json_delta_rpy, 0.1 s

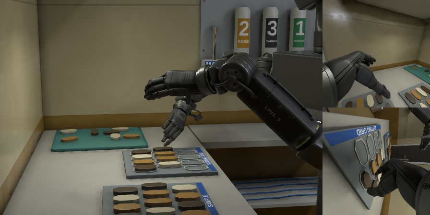R 363 -380 846, 60 -24 -77, 36 93 -1, 25, tips 13 13 104, 12 65 106, 5 36 62, -8 34 55, -18 33 50. L 574 9 1078, -9 -78 -62, -87 36 -33, 81, tips 13 10 103, 18 -89 104, 3 -89 105, -11 -90 102, -24 -88 86. Base. Camera 1124 960 1256, -48 -86 -19, -87 49 0

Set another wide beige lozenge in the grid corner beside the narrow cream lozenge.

{"right": {"position": {"x": 8.1, "y": -11.1, "z": 4.3}, "rotation": {"roll": 0.3, "pitch": 0.6, "yaw": -1.2}, "grip": 0.54, "thumb": {"thumb_x": 0.0, "thumb_y": -4.0, "thumb_z": 0.0}, "index": {"index_x": 0.0, "index_y": 4.2, "index_z": 0.0}}}
